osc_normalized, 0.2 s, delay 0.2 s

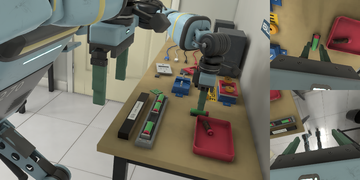R 412 -131 236, 0 0 -100, 0 -100 0, 110. L 608 258 44, 0 0 -100, 0 -100 0, 31. Base. Camera 556 -571 446, -19 88 -42, 96 26 9

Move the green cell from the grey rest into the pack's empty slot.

[0.000, 0.000, 0.000, 0.000, 0.000, 0.000, -1.00, -0.002, -0.003, -0.034, 0.000, 0.000, 0.000, 0.44, 0.000, 0.000, 0.000]
